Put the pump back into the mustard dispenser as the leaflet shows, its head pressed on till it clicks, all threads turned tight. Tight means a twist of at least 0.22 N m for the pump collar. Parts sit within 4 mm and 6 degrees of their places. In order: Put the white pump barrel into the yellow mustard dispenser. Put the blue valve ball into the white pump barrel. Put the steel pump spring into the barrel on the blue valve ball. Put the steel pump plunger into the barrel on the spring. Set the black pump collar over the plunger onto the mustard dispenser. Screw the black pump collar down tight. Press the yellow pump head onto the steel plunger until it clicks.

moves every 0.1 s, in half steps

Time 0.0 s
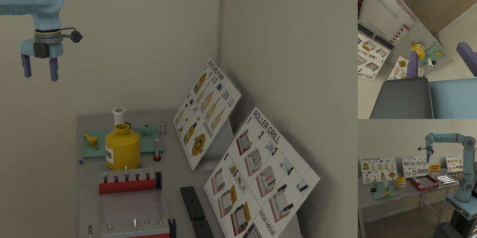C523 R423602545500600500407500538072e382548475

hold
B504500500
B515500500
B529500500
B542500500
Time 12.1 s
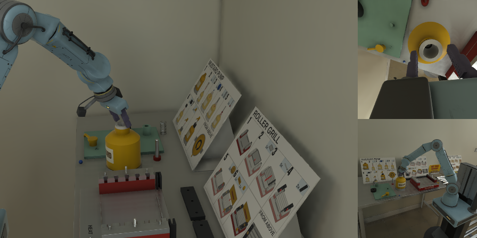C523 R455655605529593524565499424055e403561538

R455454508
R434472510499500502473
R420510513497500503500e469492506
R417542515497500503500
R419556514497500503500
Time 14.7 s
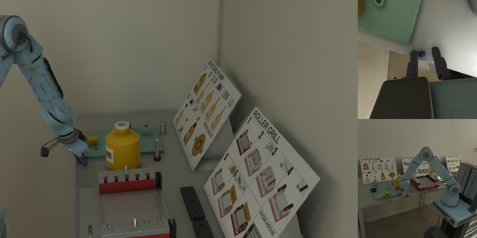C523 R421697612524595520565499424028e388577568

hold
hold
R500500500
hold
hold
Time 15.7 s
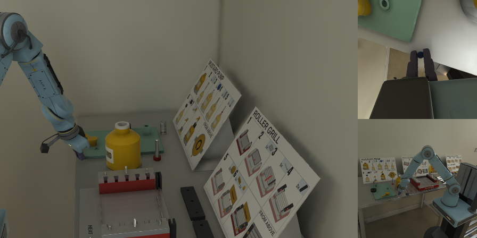C523 R422691611524595520566499425011e389574565

R512418497500492500500
R520408494500490500500
R529410493500490500500e537460422
R540414489499488502500e540468426
R552422486499488502500e535476432
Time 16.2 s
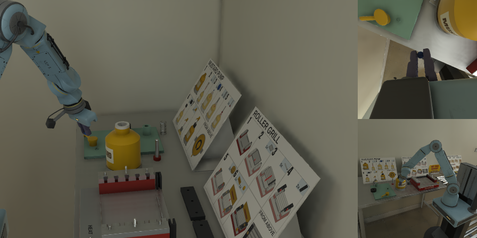C523 R430667609522595522573499431011e396562545

R562430484500488500500
R570438481500488500500
R577444479500490500500
R580450478502490501500
R577470479502488501500
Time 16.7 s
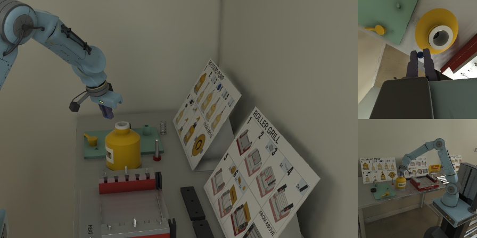C523 R450651603519595525580500439011e405560531

R572492480500488500500
R550516487
R525530493500498500500
R507524499
R503512499
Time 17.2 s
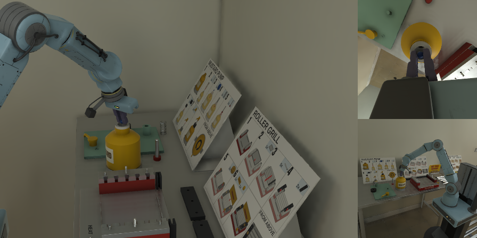C523 R459655601518595525582500443011e413563529

hold
hold
hold
R498500499500500500511
hold
hold
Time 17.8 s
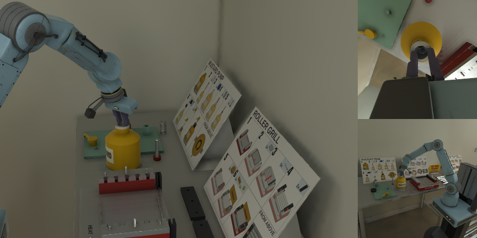C523 R459655601518595525582500443023e413563530

hold
R499494506500500500517
R497484512
R504488530503498497500
R518502558508498492500
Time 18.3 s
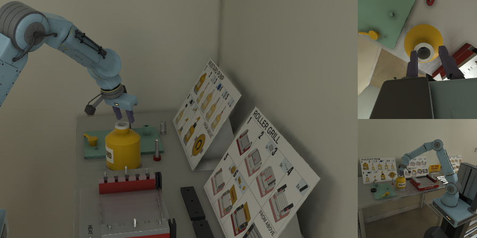C523 R459653604519595526583500444040e412564531

R530514581510500491500
R533516589512502492500
R535516588512500492500e529548552
R535518590512500492500e527552552
R535518590512500492500
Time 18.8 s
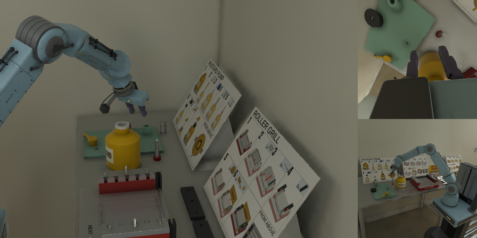C523 R468657628525590536583499444040e419576545

R532516591513500490500
R535518590513502490500
R535520590513500490500
R535526588515500491500
R534534585515500491500
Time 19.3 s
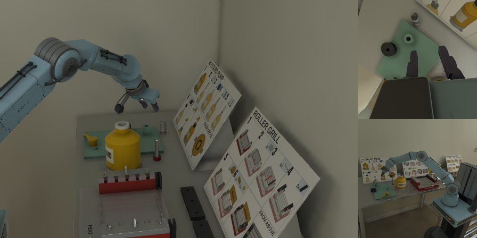C523 R477663652532583546583499444040e423594561

R530540579513500490500
R527546571513500490500
R522546558512500492500
R517540540509502495500
R510524522506502496500
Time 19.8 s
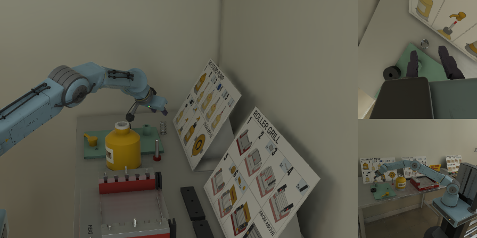C523 R484675669537576554583499444040e425617573

R505510509
R501502503
hold
hold
hold
R503514503
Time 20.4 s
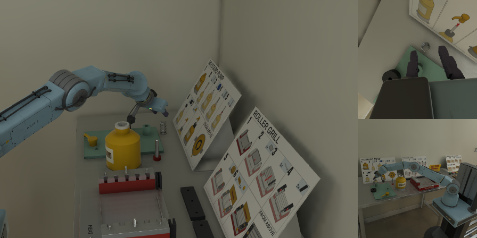C523 R485676671538574555582499443040e425619574

R508528508
R510540511
R510540511
R511536509
R509528509
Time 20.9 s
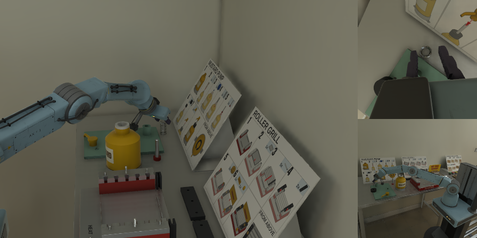C523 R487685673538575555582499443040e425631577

R505516504
R502508501500500500460
R503500499
R503502499
R503502499
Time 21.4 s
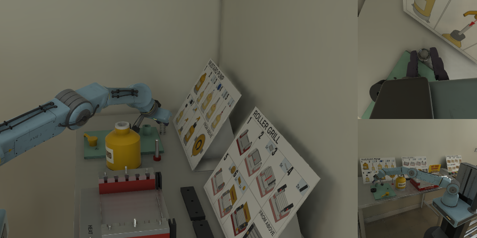C523 R488687674538574555582499443024e425635578

hold
hold
hold
R498482499
R497458497500498500500
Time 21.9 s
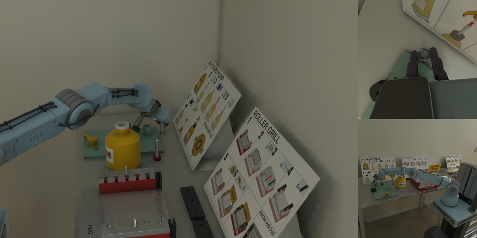C523 R488687674538575555582499443023e425634578

R496430485500496500500
R490414474500494500500
R483406464500492500500
R479410454500492500500
R474422440500492500500e507388431
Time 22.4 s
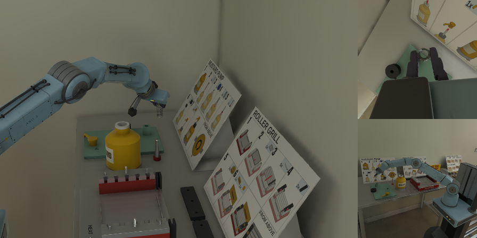C523 R485664666536574557585499448023e426608568

R469434427499492502500e504394423
R466448419499490502500
R464456414500490500500
R463460411500492500500
R463466411497492501500
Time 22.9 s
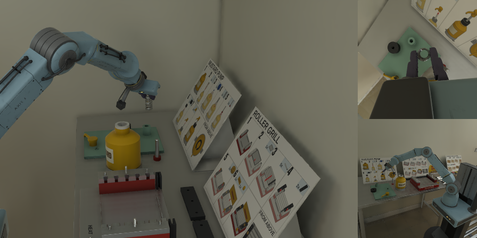C523 R475649643531574560589499455023e424581546

R461468410497492501500
R462468409499492502500
R462472409499490502500
R463478407500490500500
R464488409500492500500
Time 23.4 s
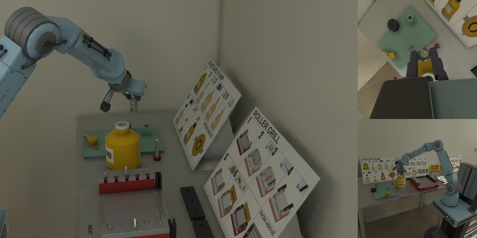C523 R464641618526574561592499462023e419565523

R464496414499492502500
R472506431499492502500
R482512452
R490510478
R497504492
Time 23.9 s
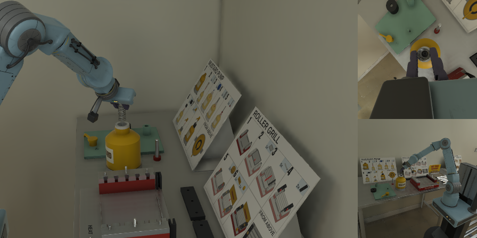C523 R457642602523575562594499466023e416560509

hold
hold
R500500500500498500500
hold
hold
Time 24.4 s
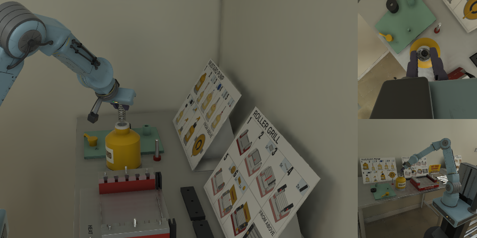C523 R457643601522575562594499467023e416560508

R499506502
R498512499
R498514499
R501514498
R502516501
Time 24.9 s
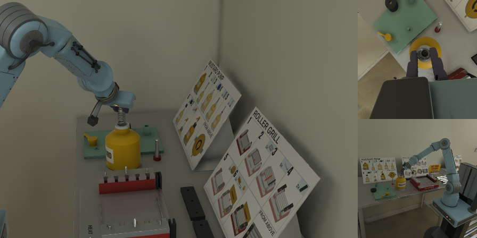C523 R457646601522575562594499467023e417561509

R500516500
R498520499
R500524500
R500528500
R500528500
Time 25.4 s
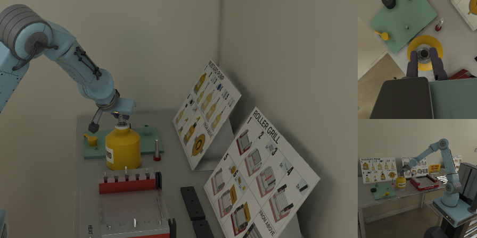C523 R457652602522575562594499467023e419562512

R500520500
R500512500
hold
hold
hold
R500500500501500498511
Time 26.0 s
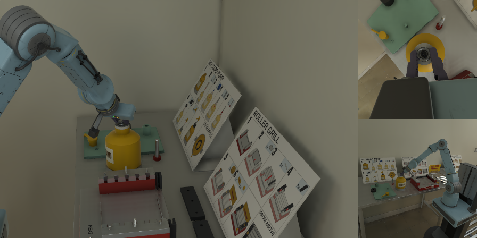C523 R457655601522575562594499467023e420563513

hold
R500500500
hold
R497492497
R492478494
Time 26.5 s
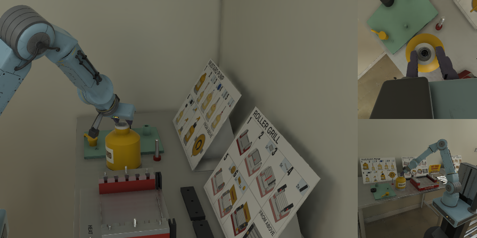C523 R457654601523574563594499467034e419563513

R500466500494490499500
R523462512481474498500
R549486522475462498493
R561522529473456497500e599582509
R563554535475454498500e601600529
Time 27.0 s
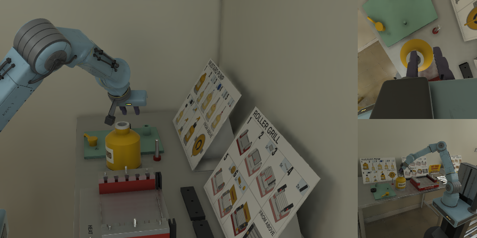C523 R465650605510584553600493493027e432572510

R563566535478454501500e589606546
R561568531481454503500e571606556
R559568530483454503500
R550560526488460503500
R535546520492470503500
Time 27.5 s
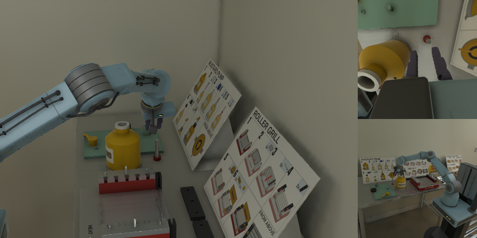C523 R481668614488592537593498535027e450601525

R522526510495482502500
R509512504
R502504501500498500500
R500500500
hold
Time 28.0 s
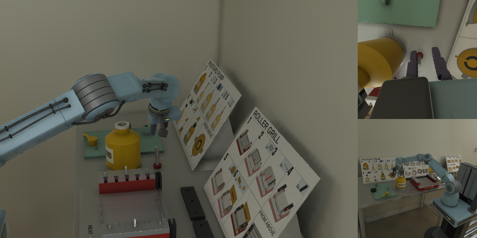C523 R484672615484593534590500544027e452607529

hold
hold
R501500498
R501500487498508499500
R501500472498520499500
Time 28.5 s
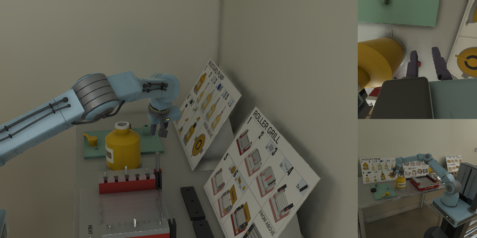C523 R484672614485593534591500541027e452606528

R501498452498532499500
R501498439496540498500
R501498435498546499500
R501498435500546500500
R501500448500536500500e485462460
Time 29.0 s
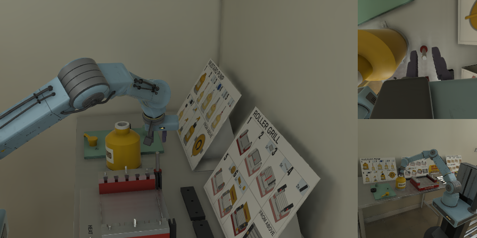C523 R484671598499593536600500505027e448592515

R501500463500524500500
R499500482500512500500
hold
R500500500
hold
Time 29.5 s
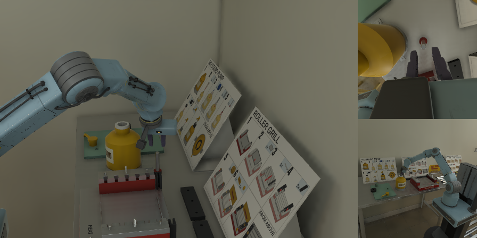C523 R484671593503593536600500493027e446588511

hold
hold
R502514501
R503530503
R502542505
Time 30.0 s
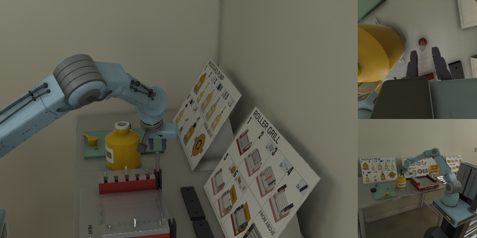C523 R485676594503593536600500493027e447590512

R504544506
R502540505
R503530503
R502518501
R504506502500500500473
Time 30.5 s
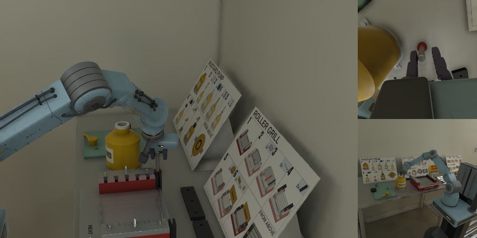C523 R485684595503593536600500493027e450595515

hold
R502500501
hold
hold
hold
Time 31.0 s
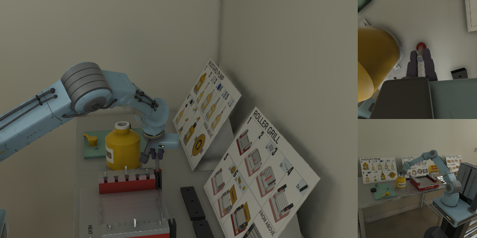C523 R486684595503593536600500493011e450595515

R498480499500502500500
R497458501500504500500
R497430501500510500500
R495412502500516500500
R493400501500520500500e457442494
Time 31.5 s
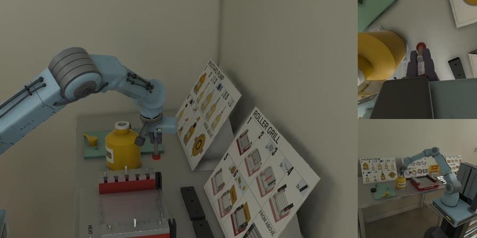C523 R485667595506593536599500483011e444587514

R490398502500522500500e453444497
R485402504500524500500e449444501
R472402509500526500500e443442505
R453412512498526499500e437440509
R437428514499526502500e432442511
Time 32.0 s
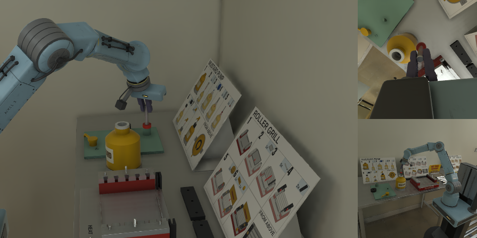C523 R477641597515593533592499460011e429570514

R422452518499526502500e428448514
R417476520500524500500e433458518
R432500516500518500500e451472517
R454514510500514500500e469486515
R478514505500508500500
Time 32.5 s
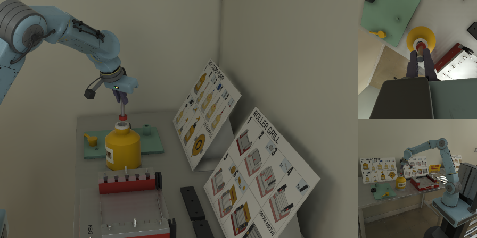C523 R459639601520593530583500444011e414561519

R493506501
R498502499
R500500500
hold
hold
R500508500
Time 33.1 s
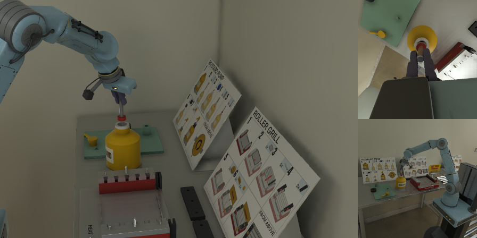C523 R459639601521593530583500444011e413560519

R500514500499500502500
R502516501
R500514500
R500514500
R500516500
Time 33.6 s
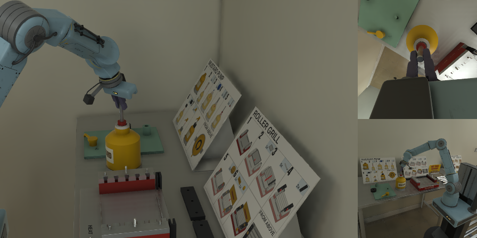C523 R459643601520594529583500444011e415562520

R500518500
R500520500
R500518500
R500512500
hold
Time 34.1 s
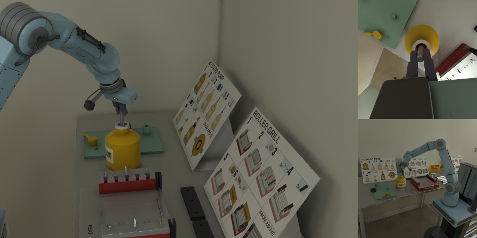C523 R459648601520594529583500444011e416563521

hold
R500500500
hold
R500500500500500500510
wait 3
R500498500
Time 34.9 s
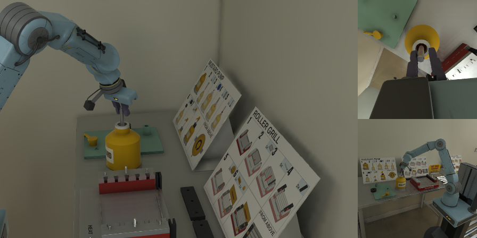C523 R459648601520594529583500444022e416563521

R496486500
R491474505500498500540
R487482525500488500540
R486502551499476502540
R486528570500468504537
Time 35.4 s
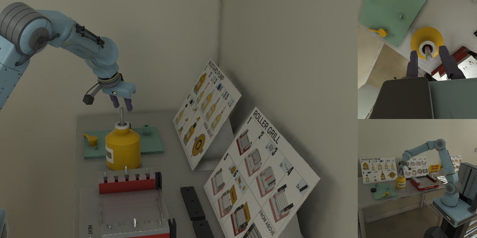C523 R456644607517594531587500452047e417564523

R485544579501464503500e557556545
R483550582504462502500
R482552584504460502500
R483552582505460502500
R485552583506462501500
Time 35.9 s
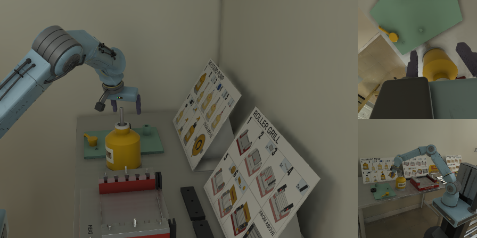C523 R452658629502593536599504486071e431581537

R485550583508462501500
R482550584509462500500
R486550581509464500500
R483550582512464499500
R483550582513464499500
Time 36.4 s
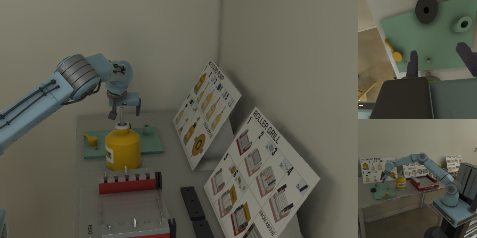C523 R448672652488590541597503522071e437604554

R486546575513466499500
R489536559510474498500
R493524541507484499500
R495510522504490500500
R499504508
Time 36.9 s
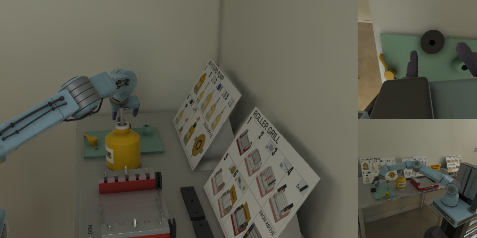C523 R445680666479587544590500543071e435621566

R501500503
hold
hold
hold
R498514504
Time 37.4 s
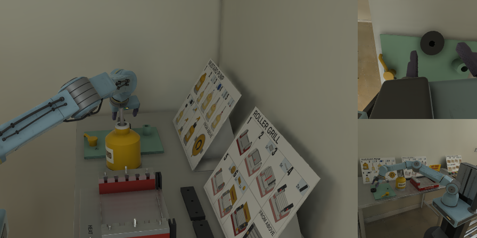C523 R445680667479587545590500543071e434621566

R499528508
R498540510
R498542510e501536507
R498536510e499532506
R499528508
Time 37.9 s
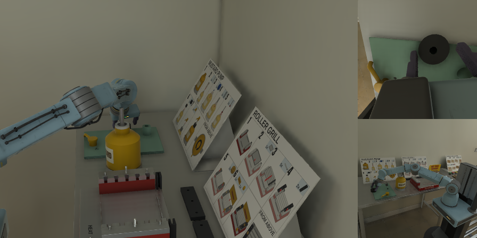C523 R445691669479587544590500544071e434629569

R498516505
R501508503503500499460
R502502501503500499460
R502500501500500500460
R502500501499500502460
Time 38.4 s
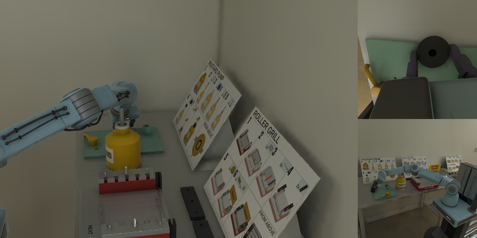C523 R445692670479587545590499544056e434631570

R500502500500500500490
R500502500500500500490
R500500500500500500490
hold
hold
R500482500
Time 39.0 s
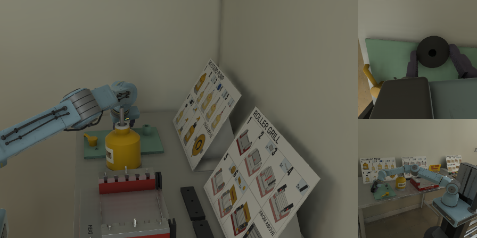C523 R445692670479587545590499544056e434631570

R499462497
R500436491
R503418484
R504406480
R502404477
